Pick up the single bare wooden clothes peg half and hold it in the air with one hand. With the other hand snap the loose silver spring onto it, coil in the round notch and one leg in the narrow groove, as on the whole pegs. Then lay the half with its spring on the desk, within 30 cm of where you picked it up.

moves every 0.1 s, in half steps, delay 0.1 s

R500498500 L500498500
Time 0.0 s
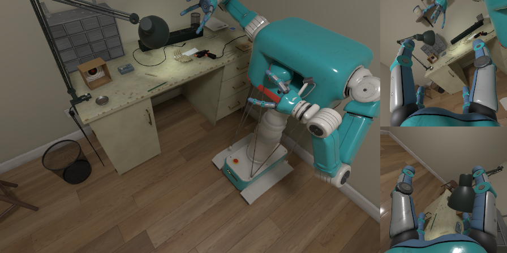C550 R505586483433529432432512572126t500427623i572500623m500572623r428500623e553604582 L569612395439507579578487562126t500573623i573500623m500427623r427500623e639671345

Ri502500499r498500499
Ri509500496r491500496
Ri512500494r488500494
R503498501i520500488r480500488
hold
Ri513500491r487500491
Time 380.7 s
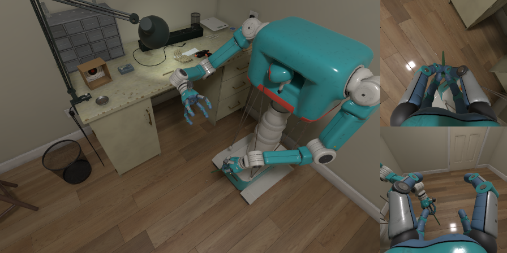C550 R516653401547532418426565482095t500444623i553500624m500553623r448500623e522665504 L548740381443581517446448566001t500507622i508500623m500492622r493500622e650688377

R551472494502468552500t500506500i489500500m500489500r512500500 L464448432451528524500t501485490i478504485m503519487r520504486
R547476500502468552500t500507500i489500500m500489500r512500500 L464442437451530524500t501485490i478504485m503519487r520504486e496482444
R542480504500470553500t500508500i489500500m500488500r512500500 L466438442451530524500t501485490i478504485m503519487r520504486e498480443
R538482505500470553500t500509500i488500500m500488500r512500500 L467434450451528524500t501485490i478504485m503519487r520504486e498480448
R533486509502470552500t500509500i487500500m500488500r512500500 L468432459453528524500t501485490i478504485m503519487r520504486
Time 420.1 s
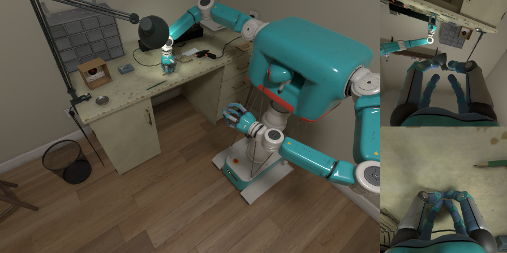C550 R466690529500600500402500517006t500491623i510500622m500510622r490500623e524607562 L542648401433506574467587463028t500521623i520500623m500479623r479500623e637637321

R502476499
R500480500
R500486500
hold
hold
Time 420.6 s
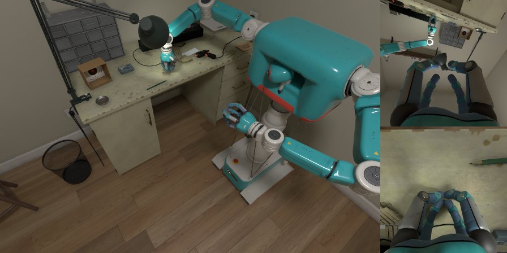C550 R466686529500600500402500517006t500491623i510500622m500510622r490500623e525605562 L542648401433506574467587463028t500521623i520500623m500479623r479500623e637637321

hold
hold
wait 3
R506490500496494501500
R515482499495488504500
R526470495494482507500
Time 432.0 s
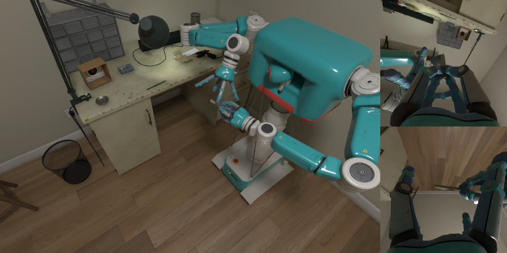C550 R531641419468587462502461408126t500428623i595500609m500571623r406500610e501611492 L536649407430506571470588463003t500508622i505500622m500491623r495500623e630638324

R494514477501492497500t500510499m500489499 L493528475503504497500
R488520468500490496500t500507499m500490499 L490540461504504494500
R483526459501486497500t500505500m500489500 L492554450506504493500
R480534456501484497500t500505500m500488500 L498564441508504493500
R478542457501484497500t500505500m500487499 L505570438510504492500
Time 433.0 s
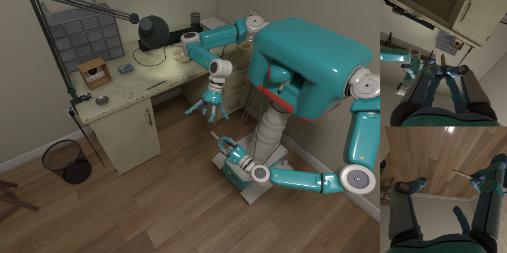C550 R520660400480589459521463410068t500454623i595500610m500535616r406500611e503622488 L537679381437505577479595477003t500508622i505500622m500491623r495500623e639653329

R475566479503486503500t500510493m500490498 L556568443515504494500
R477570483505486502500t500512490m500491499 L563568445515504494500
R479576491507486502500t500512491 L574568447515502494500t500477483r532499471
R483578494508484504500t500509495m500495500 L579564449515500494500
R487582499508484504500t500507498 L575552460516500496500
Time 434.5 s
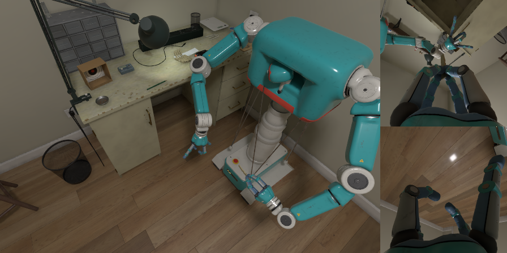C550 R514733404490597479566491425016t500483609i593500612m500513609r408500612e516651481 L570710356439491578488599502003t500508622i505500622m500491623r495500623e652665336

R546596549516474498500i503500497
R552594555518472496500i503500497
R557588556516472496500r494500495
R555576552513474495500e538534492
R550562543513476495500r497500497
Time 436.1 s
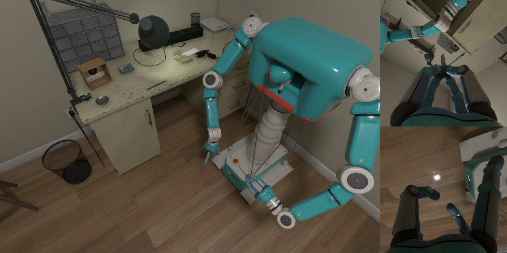C550 R536772426500600501590500456022t500482611i593500612m500517611r406500610e534670479 L570710356439491579488599502003t500508622i505500622m500491623r495500623e651667336

R501524502e499536509 L501524502e506530498
R500530500e498540507 L502530499e503534497
R503536501e500546506 L501536502e502542499
R503544501e503550503 L501542502i470499472r532499471e499546503
R500548500e508550499 L501548502i470499472m499536467r532499471e493548505
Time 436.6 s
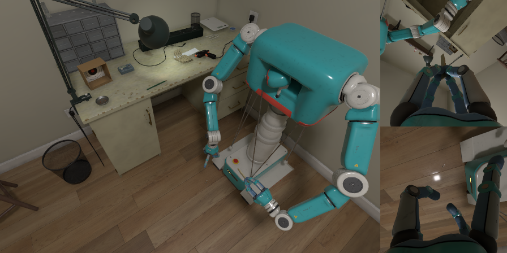C550 R536781426500600501590500456022t500482611i593500612m500517611r406500610e534681481 L570720356439491579488599502003t500508622i505500622m500491623r495500623e652677336

R502542499e503548501 L500544500i470499472m499536467r532499471e496544501
R502538499e499546503 L500538500i470499472m499536467r532499471e501542497
R501538502500500500500e497546503 L502538499i470499472m499536467r532499471e502542495
R503538501e495546504 L503538501i470499472m499536467r532499471e502542495
R501536502e493544505 L500534500502500499500i470499472m499536467r532499471e506540493
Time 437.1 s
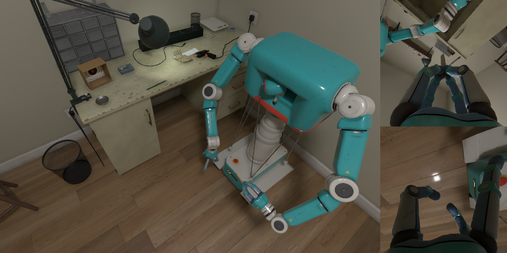C550 R536793426501600501590500456022t500482611i593500612m500517611r406500610e534692481 L570731356439491579488599502003t500508622i505500622m500491623r495500623e652687336

R500536500e492544503 L500536500i470499472m499536467r532499471e504542494
R500538500e494546502 L503540501i470499472m499536467r532499471e504544494
R500542500500500500500e497548503 L503542501i470499472m499536467r532499471e503544497
R501538502e495546504 L500538500i470499472m499536467r532499471e504542494
R501536502e491544505 L500534500i470499472m499536467r532499471e506540493
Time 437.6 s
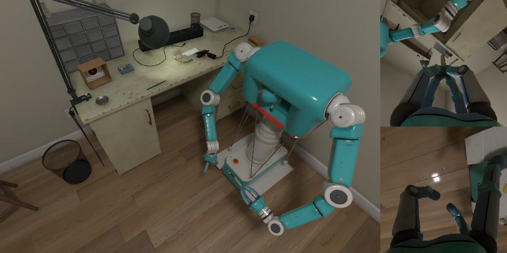C550 R537805426501600501590500456022t500482611i593500612m500517611r406500610e532707483 L570744356439491578489599503003t500508622i505500622m500491623r495500623e653701334

R500538500e494546502 L500538500i470499473m499536467r532499471e504542494
R502538499e494546502 L503540501i470499473m499536467r532499472e504542494
R503536501e493546505 L501538502i470499473m499536467r532499472e506542493
R500538500e494546502 L500538500i470499473m499536467r532499472e504542494
R501540502e494546502 L500538500i470499473m499536467r532499472e504542494
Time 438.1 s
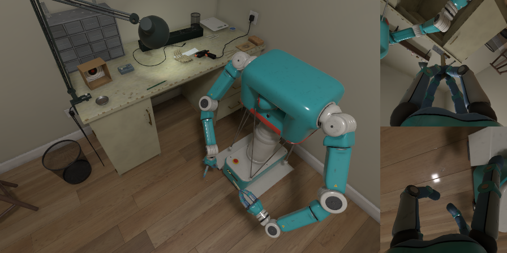C550 R537815427501600501590500456022t500482611i593500612m500517611r406500610e530717483 L570754356439491578489599503003t500508622i505500622m500491623r495500623e654710333

R501540502e494546502 L500538500i470499473m499536467r532499472e502542495
R500538500e494546502 L501538502i470499473m499536467r532499472e504542494
R500538500e494548502 L503538501i470499473m499536467r532499472e504542494
R500536500e492546503 L502536499i470499473m499536467r532499472e504540492
R500536500500500500500e492546503 L500536500i470499473m499536467r532499472e504540492
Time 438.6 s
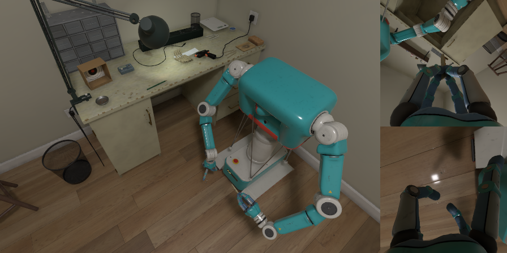C550 R537827427501600501590500456022t500482611i593500612m500517611r406500610e529730484 L570766357439491578489599503003t500508622i505500622m500491623r495500623e655722331

R500538500e494548502 L500538500i470499473m499536467r532499472e504542492
R501538502e493548505 L500538500i470499473m499536467r532499472e504542494
R500536500e492546503 L500536500i470499473m499536467r532499472e504540492
R500536500e492546503 L502536499i470499473m499536467r532499472e504540492
R500538500e492548503 L501536502i470498473m499536467r532498472e504542494
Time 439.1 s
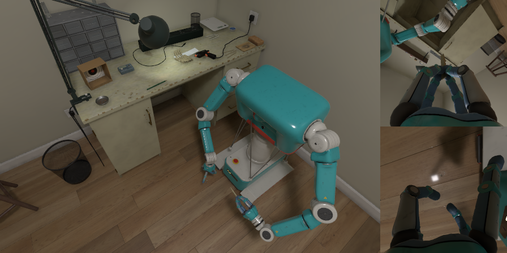C550 R537839427501600501590500456022t500482611i593500612m500517611r406500610e526746485 L570778356439491578489599503003t500508622i505500622m500491623r495500623e656736328

R500538500e494548502 L500538500i470498473m499536467r532498472e504544494
R499536498e494548502 L500538500i470498473m499536467r532498472e504542492
R499536498e495548504 L500538500i470498473m499536467r532498472e504540492
R498536501e493548505 L500534500i470498473m499536467r532498472e504540492
R497530499e489546506 L500528500498500501500i470498473m499536467r532498472e507538491
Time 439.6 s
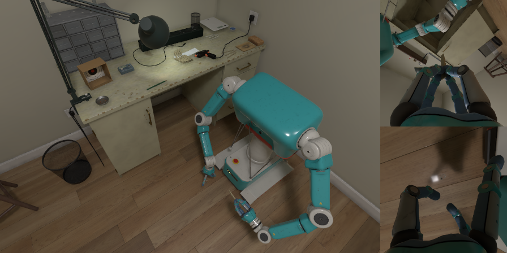C550 R537850426501600501590499456022t500482611i593500612m500517611r406500610e524759486 L570789356439491578489599503003t500508622i505500622m500491623r495500623e656747327

R499520496499500503500e488542507 L500520500i470498473r532498472e508532488
R497514499e494530507 L500514500i470498473r532498472e504524492
R497508499e500516504 L499506498i470498473r532498472e499514498
R497502499 L499500498i470498473r532498472
Li470498473r532498472
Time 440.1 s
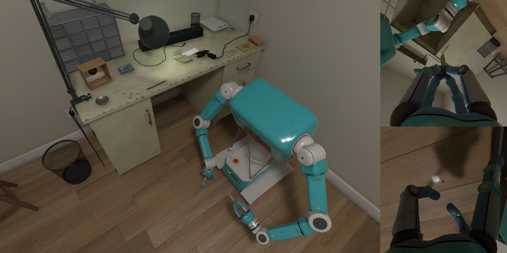C550 R536855426500600501590500456022t500482611i593500612m500517611r406500610e522766488 L570793356439491579488599502003t500508622i505500622m500491623r495500623e658752325

Li470498473m499536466r532498472
R503498501 Li470498473m499536466r532498472
Li470498473m499536466r532498472
R501502502 Li470498473m499536466r532498472
R501512502 Li470498473m499536466r532498472
R503524501498502501500 Li470498473m499536466r532498472
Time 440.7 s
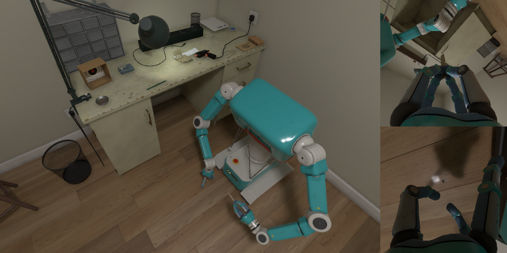C550 R536856426500600501590500456022t500482611i593500612m500517611r406500610e523766487 L570794356439491578488599502003t500508622i505500622m500491623r495500623e658752325

R502538499 Li470498473m499536466r532498472
R500548500500502500500 Li470498473m499536466r532498472
R500552500500504500500 Li470498473m499536466r532498472
R500554500498504501500 Li470498473m499536466r532498472
R500546500498504501500 Lt500477484i470498473m499536466r532498472
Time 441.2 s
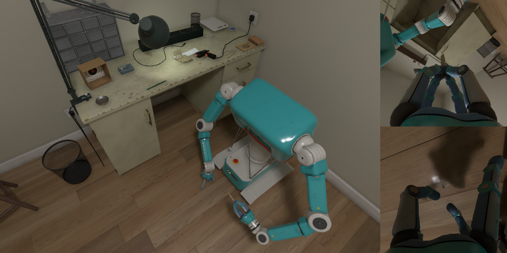C550 R536868426500600500588500453022t500482611i593500612m500517611r406500610e531769481 L570794356439491578488599502003t500508622i505500622m500491623r495500623e658752325

R501538502 Li470498473m499536466r532498472
R501528502 Li470498473m499536466r532498472
R502518499 Lt500477483i470498473m499536466r532498472
R501512497 Li470498473m499536466r532498472
R500508500 Li470498473m499536466r532498472
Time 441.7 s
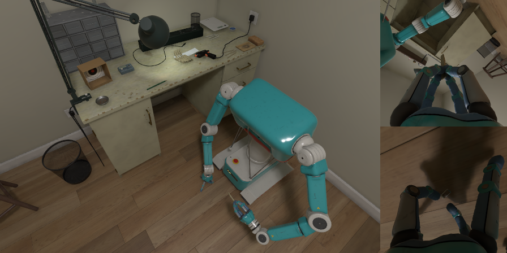C550 R536877426500600500588500452022t500482611i593500612m500517611r406500610e536770476 L570794356439491578488599502003t500508623i505500622m500491623r495500623e658752325

Li470498473m499536466r532498472
Li470498473m499536466r532498472
Li470498473m499536466r532498472
Li470498473m499536466r532498472
Li470498473m499536466r532498472
Li470498473m499536466r532498472
R500498500 Li470498473m499536466r532498472
R499502498 Li470498473m499536466r532498472
R500506496500498500500 Li470498473m499536466r532498472
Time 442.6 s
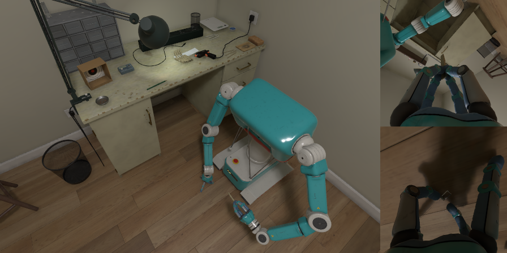C550 R536879426500600500588500452022t500482611i593500612m500517611r406500610e538770473 L570794356439491578488599502003t500508622i505500622m500491623r495500623e658752325

R502508495500496500500 Li470498473m499536466r532498472
R500508496500494500500 Li470498473m499536466r532498472
R500508496 Li470498474m499536466r532498472
R501506497500498500500 Li470498474m499536466r532498472
R500496500500500500500i502500498 Li470498474m499536466r532498472
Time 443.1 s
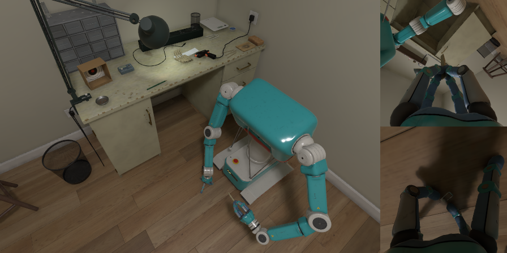C550 R536881425500600500589500455022t500482611i593500612m500517611r406500610e542769468 L570794356439491578488599502003t500508622i505500622m500491623r495500623e658752325

Ri502500498r496500496 Li470498473m499536466r532498472
Ri504500497r497500497 Li470498473m499536466r532498472
Ri502500498 Li470498473m499536466r532498472
Ri504500497 Li470498473m499536466r531498472
Li470498473m499536465r531498472
Li470498473m499536465r531498472
R501498502i503500497 Li470498474m499536466r531498473
R501500504 Li470498474m499536466r531498473
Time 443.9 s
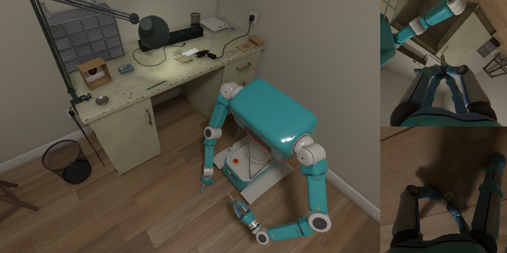C550 R536881425500600500589500455022t500482611i594500610m500518611r405500610e542769468 L570794356439491578488599502003t500508622i505500622m500491623r495500623e658752325

R501502504 Li470498474m499536466r531498473
Ri503500497 Li470498474m499536466r531498473
Li470498474m499536466r531498473
Li470498474m499536466r531498473
R501498504m500500501 Li470498474m499536466r531498473
Rt500500501 Li470498474m499536466r531498473
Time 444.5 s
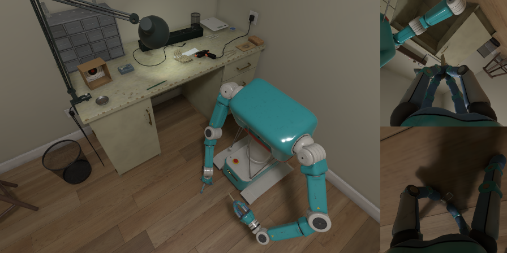C550 R536881425500600500589500455022t500482611i594500611m500517610r405500610e542769468 L570794356439491578488599502003t500508622i505500622m500491623r495500623e658752325

Li470498474m499536466r531498473
Rm500501501 Li470498474m499536466r531498473
Li470498474m499536466r531498473
Rt500499501 Li470498474m499536466r531498473
Rt500501501i502500498m500499501r498500498 Li470498474m499536466r531498473
Rt500504501m500496501 Li470498474m499536466r531498473
Li470498474m499536466r531498473
Rt500505500m500495500 Li470498474m499536466r531498473
Rt500505500i503500497m500495500 Li470498474m499536466r531498473
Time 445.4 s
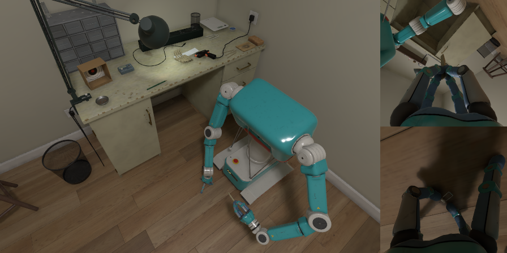C550 R536881425500600500589500455017t500485611i593500611m500516611r406500610e542769468 L570794356439491578488599502003t500508622i505500622m500491623r495500623e658752325

Rt500505500m500495500 Li470498474m499536466r531498473
R499498503t500504500m500495500 Li470498474m499536466r531498473
Rt500505500m500495500 Li470498474m499536466r531498473
Rt500501499i503500497m500497498r498500498 Li470498474m499536466r531498473
Rt500502497i501500499m500495496r501500500 Li470498474m499536466r531498473
